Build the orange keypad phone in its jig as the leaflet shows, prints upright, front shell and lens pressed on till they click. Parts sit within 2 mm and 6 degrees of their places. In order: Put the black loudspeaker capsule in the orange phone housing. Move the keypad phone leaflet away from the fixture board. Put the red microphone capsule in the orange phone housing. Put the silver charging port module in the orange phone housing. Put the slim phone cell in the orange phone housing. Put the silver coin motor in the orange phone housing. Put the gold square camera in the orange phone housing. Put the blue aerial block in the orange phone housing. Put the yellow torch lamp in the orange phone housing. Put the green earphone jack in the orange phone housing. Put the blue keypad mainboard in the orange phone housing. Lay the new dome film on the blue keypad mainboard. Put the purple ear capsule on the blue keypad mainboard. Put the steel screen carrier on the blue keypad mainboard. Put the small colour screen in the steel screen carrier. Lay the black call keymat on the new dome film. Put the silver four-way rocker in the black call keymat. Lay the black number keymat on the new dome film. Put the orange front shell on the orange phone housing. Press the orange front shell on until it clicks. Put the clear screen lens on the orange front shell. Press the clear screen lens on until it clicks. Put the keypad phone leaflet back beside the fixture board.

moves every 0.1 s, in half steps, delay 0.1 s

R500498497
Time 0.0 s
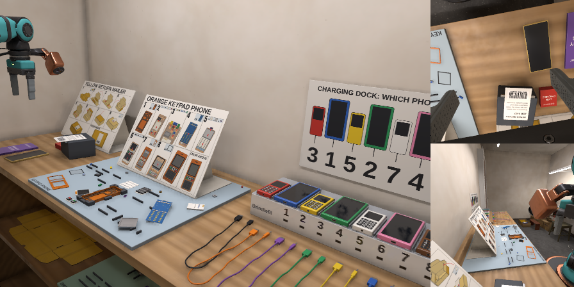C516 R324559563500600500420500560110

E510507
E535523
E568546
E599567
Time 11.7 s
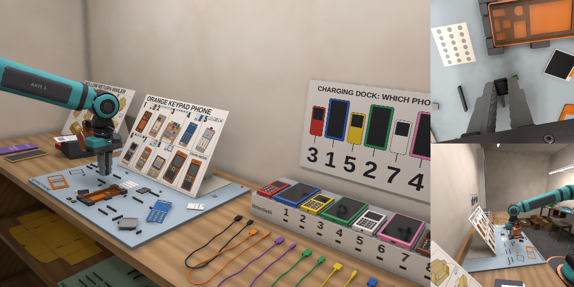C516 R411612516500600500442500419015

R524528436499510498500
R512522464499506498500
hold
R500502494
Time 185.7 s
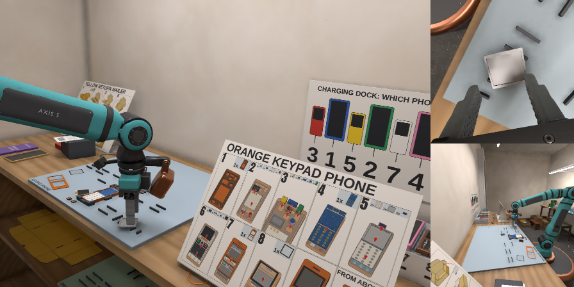C516 R448616453500600501494499600053

hold
hold
R484494505
R471490508
R461486512
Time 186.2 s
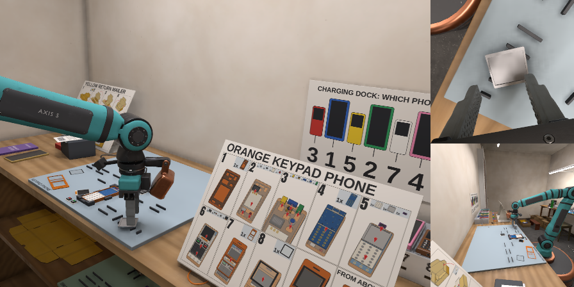C516 R448616453500600500494500600053

R463486512500500502500
R475490508
hold
hold
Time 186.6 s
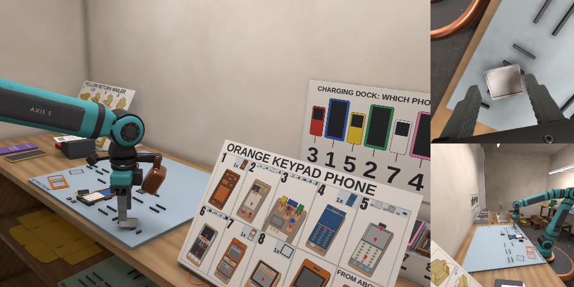C516 R442614455499600500494500600053

hold
R498498498
hold
R508500499
R526506500500500498500
R534516502
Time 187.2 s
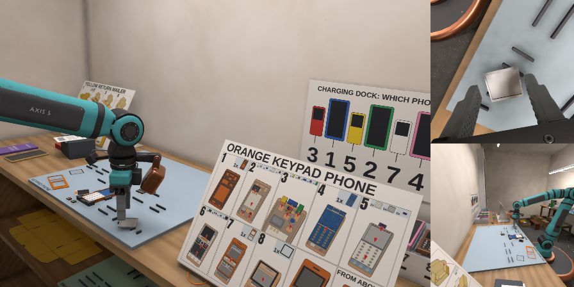C516 R442614455499600500494500600053

R528530502
R516534501
R506526498
R502514498
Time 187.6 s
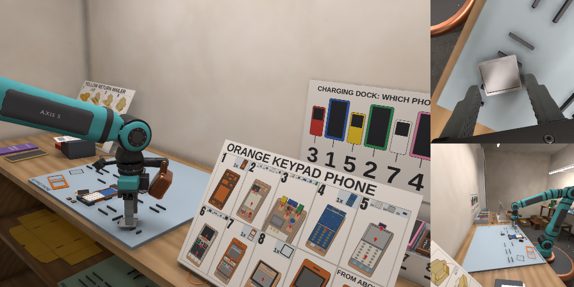C516 R447618456499600500494500600053

hold
R498502498
hold
R498500498500500500497
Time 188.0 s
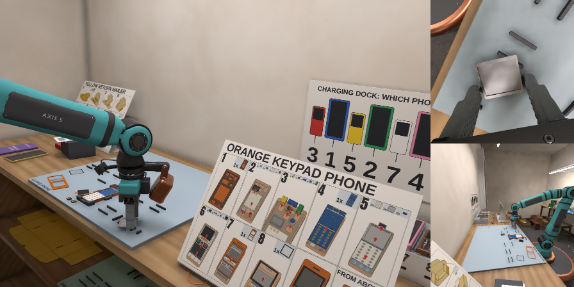C516 R447620456500600500494500600053

hold
R498498498500500500497
hold
R498498500500500500497
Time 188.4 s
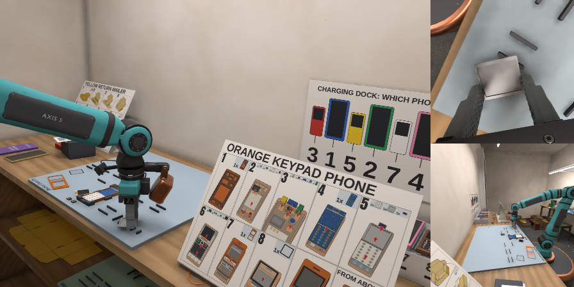C516 R447620455500600500494500600047

hold
R500498500
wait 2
R498494498500500498495
R498492498
R498488498
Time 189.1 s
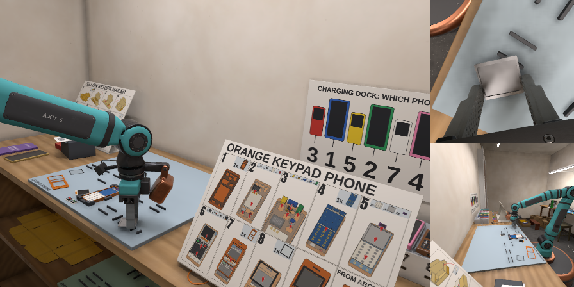C516 R447620456500600500494500600047

R498486502
R491476513500504500500
R480468529500508500500
R463462554500520500500
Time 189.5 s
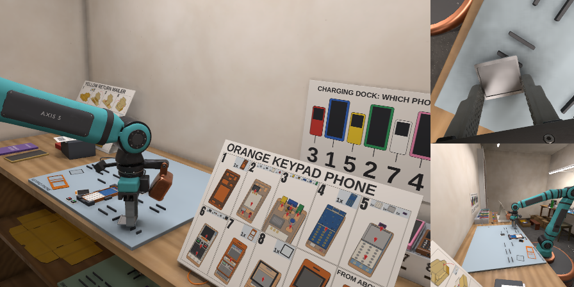C516 R447618456500600500494500600046

R449462578500532502500
R437472599502548502500
R430484611502560502500
R424494617502568502500
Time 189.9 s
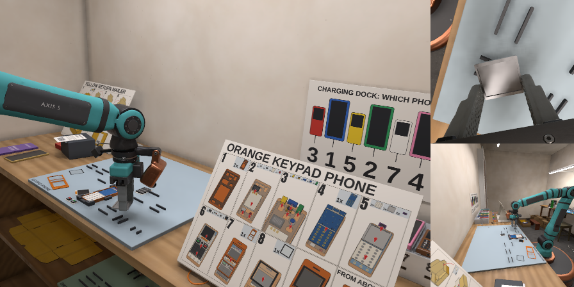C516 R440612467500600499511501599046

R423498617502570502500
R426506613502566501500
R431516605501560502500
R444528585501544502500
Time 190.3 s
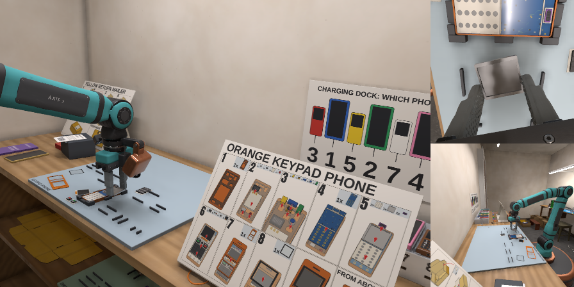C516 R427612487501600500548500588046

R460532562501528502500
R476524535
hold
hold
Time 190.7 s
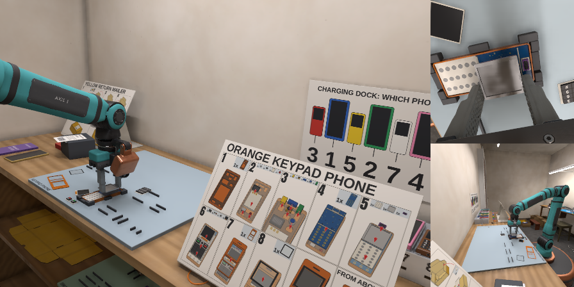C516 R420617499500600499564500577046

hold
R499500498
hold
hold
R500506497499500493500
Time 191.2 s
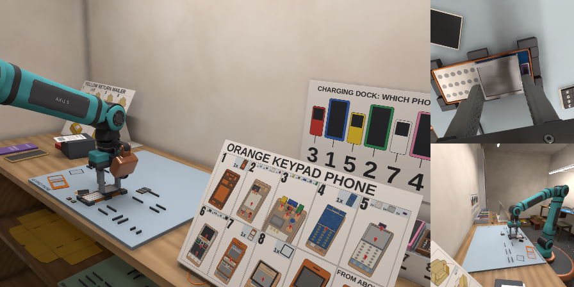C516 R419617499500600500565500576046

R500512497498500488500
R500512497498502488500
hold
hold
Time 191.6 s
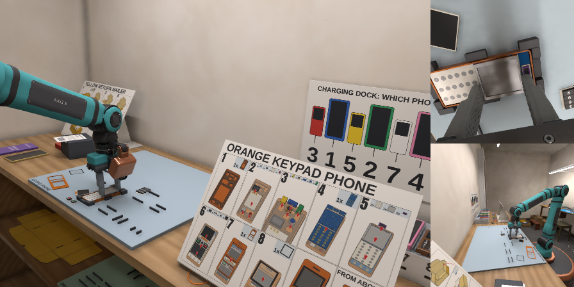C516 R419619499505600499565498576046

R499500498
R497500500
R494498500
R494498500
hold
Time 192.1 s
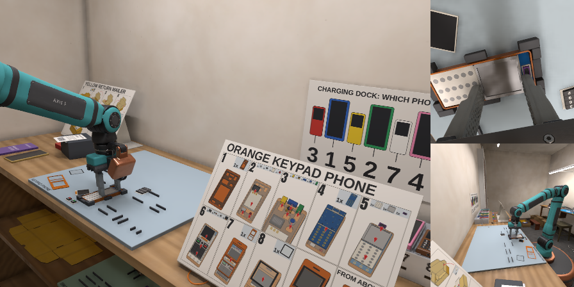C516 R419619499506600499565497576046

R497498497501500502500
hold
R499498498503500503500
hold
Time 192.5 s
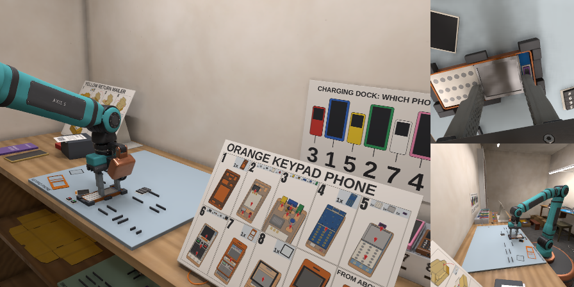C516 R419619499505600500565497576046

hold
R499498498503500500510
R499498498503500500504
hold
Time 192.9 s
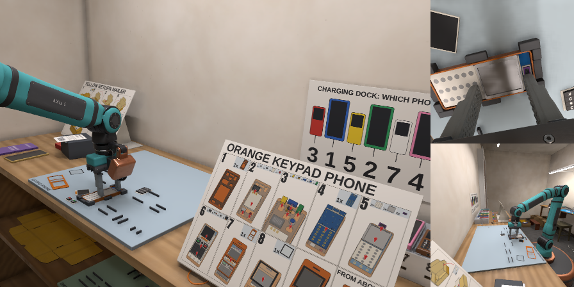C516 R419620499504600501565497576057

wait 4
R499496498
R499494498
R499490498
R499486498
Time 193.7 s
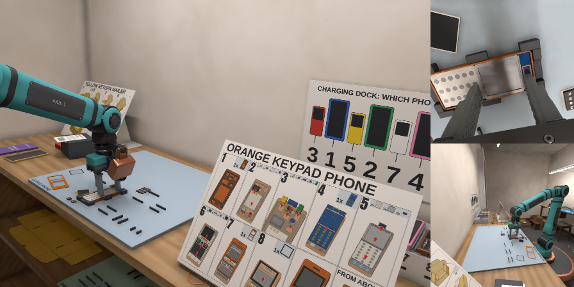C516 R419619499504600501565496576050

R499484498
R499482498
hold
R500492497
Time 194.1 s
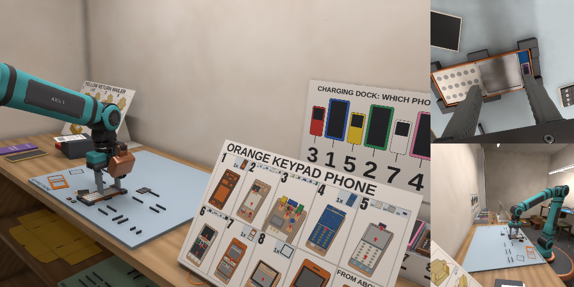C516 R419617499504600501565496576050

hold
hold
hold
R471488504498512501500
R441480511500526503500
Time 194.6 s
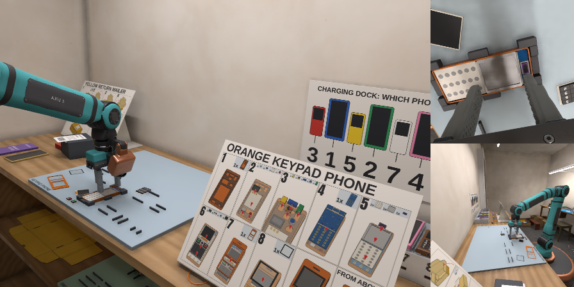C516 R419616499504600501565496576050

R407480519500552506500
R391490522501570507500
R396502520499566507500
R415512516501548506500
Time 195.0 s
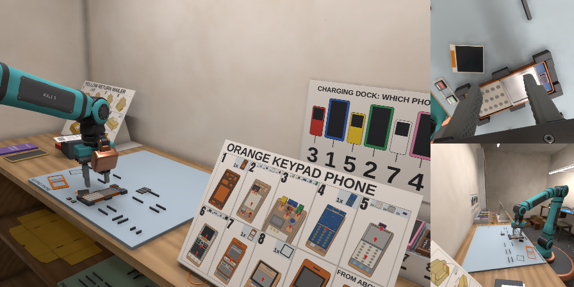C516 R407614502503600500582498558050

R447512509500526504500
hold
hold
R496498498
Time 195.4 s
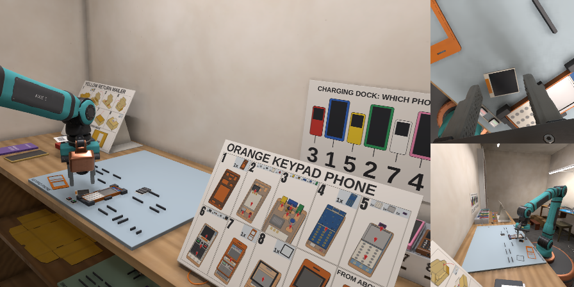C516 R396616504500600500592500539050

hold
hold
R498510499
R498522499
R498530499
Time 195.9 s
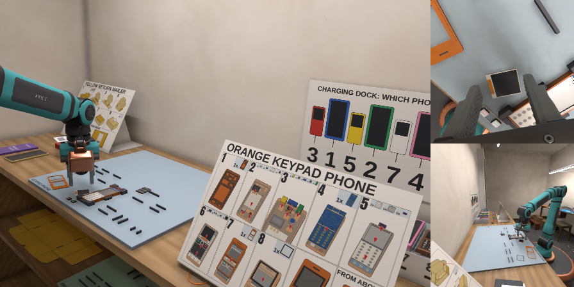C516 R396616504500600500592500539050

R500528500
R500522500
R500514500
R499508497
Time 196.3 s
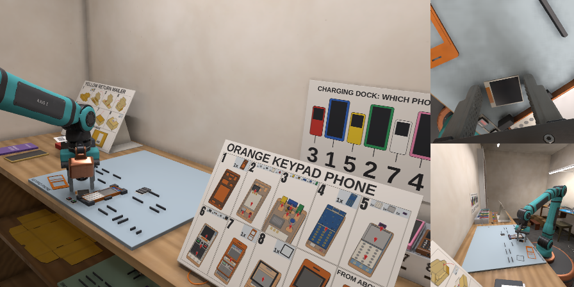C516 R396621504500600500592500539050

hold
hold
R499498497500500500497
hold
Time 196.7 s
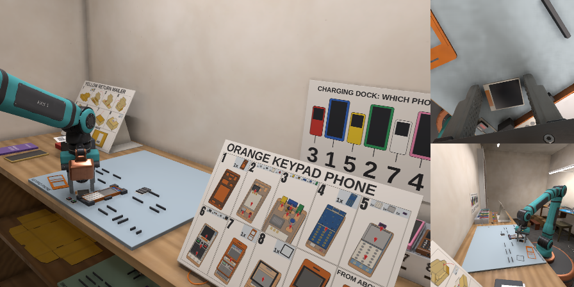C516 R395622504500600500592500539050

R499498497500502500497
hold
R501498498500500500497
hold
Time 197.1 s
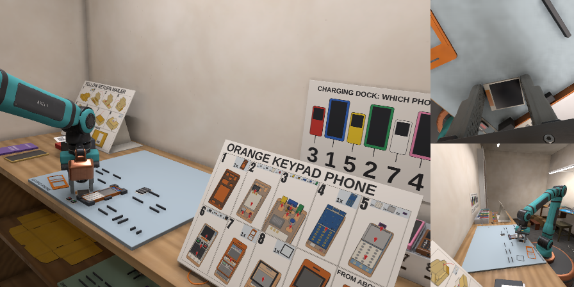C516 R395622504500600500592500539045

R500498500500500500497
hold
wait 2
R499496497500500500495
R501490498
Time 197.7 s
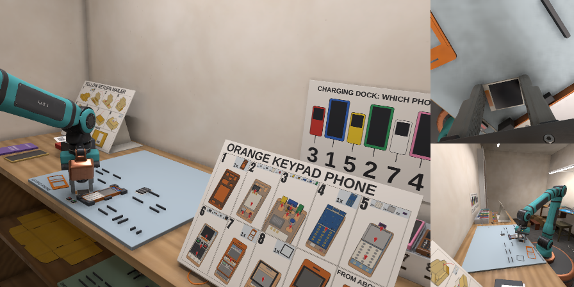C516 R396622504500600500592500539042

R510468498500496500500
R526450496500488500500
R559452495500458500500
R589468492500430500500
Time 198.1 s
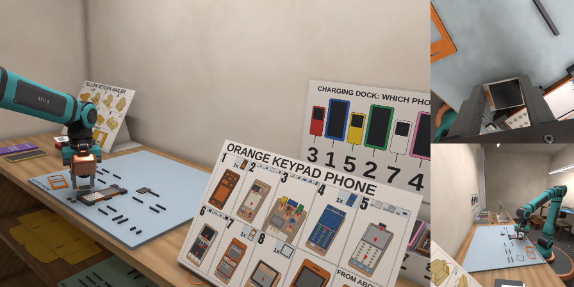C516 R398617504500600500590500543042

R599494493501426498500
R588514492501440498500
R559516493501464498500
hold
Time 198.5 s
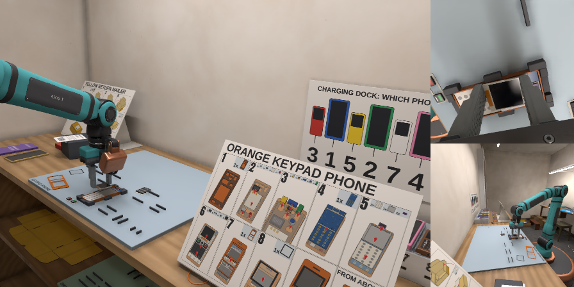C516 R413616503499600500568501573042

hold
R502500499
hold
hold
R500504500511502504500
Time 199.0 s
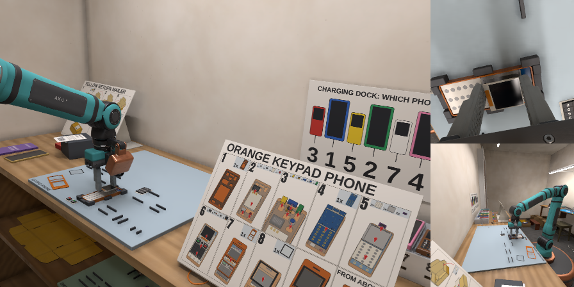C516 R415617503500600500565500576042

R500510500521502506500
R499510498521502506500
hold
hold
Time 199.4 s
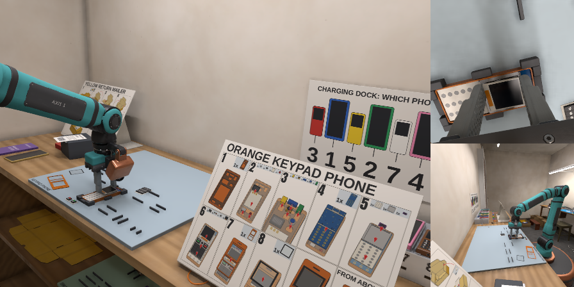C516 R415619503497600509565495575042

hold
R500498497
R500498494
hold
hold
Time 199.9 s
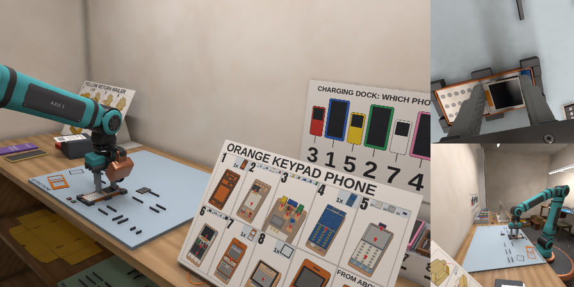C516 R415619503496599510566495575042

R499500498498500501500
R499500498495500504500
R499500498494500505500
R499500498494500505500
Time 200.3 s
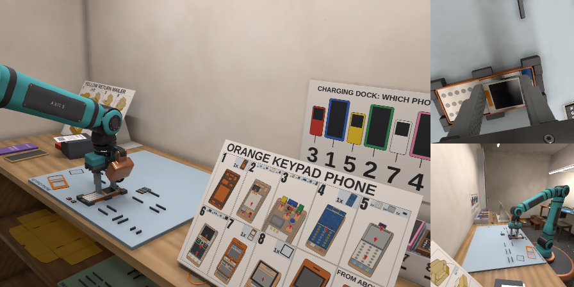C516 R415619503496599509566496575042

hold
R499498498497500503510
R499498498498500501504
hold
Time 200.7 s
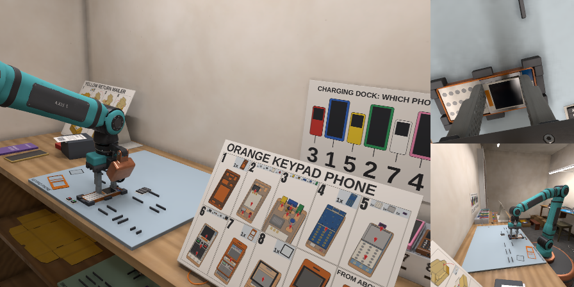C516 R415619503493600506566499576051

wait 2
R499496498
R499492498
R499490498
R502486499
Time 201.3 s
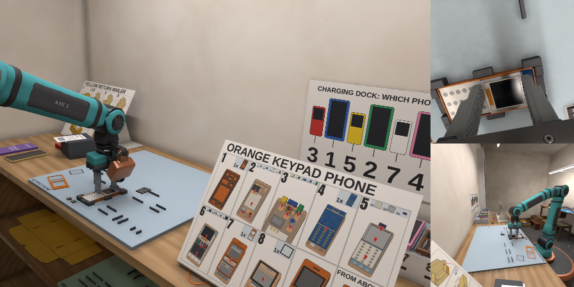C516 R415619503493600506566500576046

R500484497
R499484498
R499488498
hold
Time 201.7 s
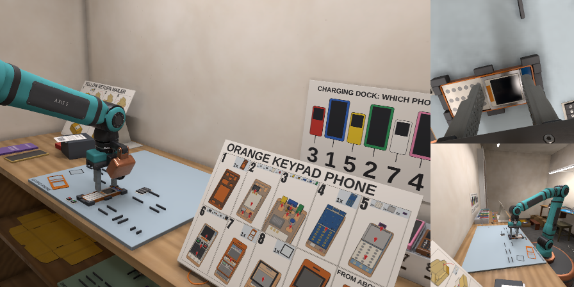C516 R415617502493600506566500576046

hold
hold
R477488483503470497500
R457478469503440495500
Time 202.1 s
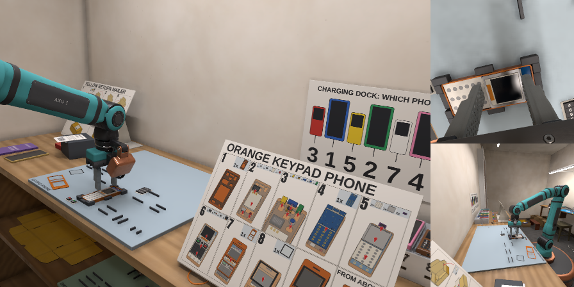C516 R415616503493600506565500576046

R447478460502406490500
R451486461501388490500
R456494468499378489500
R459496470499374490500
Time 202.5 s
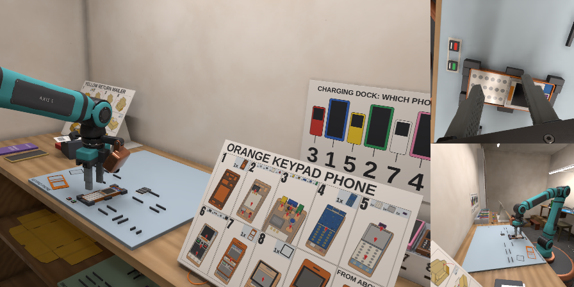C516 R407614497495600504518497598046

R457498468499372492500
R455500465499374494500
R452506463497390495500
R451510464498412495500
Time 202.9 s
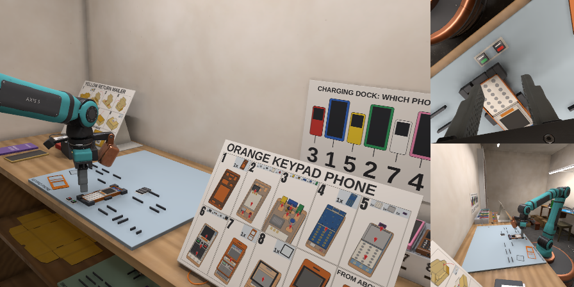C516 R400614492499600501447498585046

R463510473500446497500
R480504484500474500500
hold
hold
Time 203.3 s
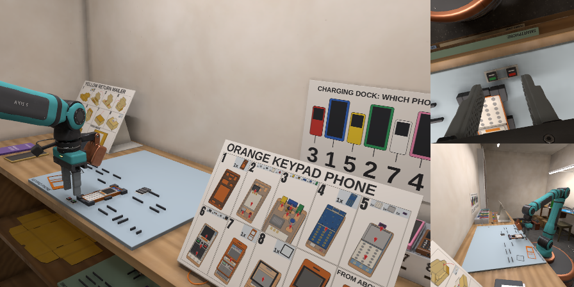C516 R395615488500600500424500564046

R499498498500500500500
hold
R497504500
R497516500
R497526500
R499530498
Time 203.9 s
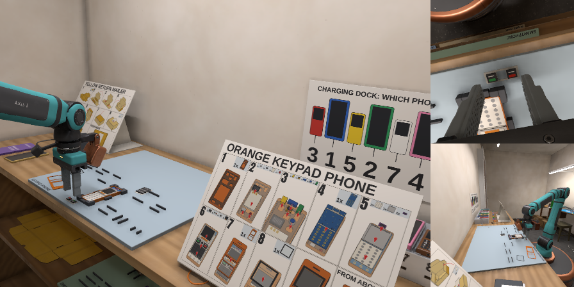C516 R394616488500600500423500564046

R499526498
R499518498
R499510498
hold
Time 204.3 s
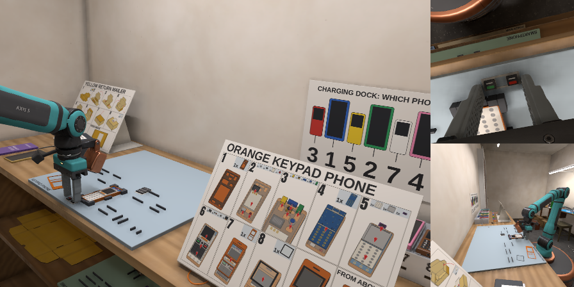C516 R394621488500600500423500564046

hold
R499500498500498500497
hold
R499498498500500500497
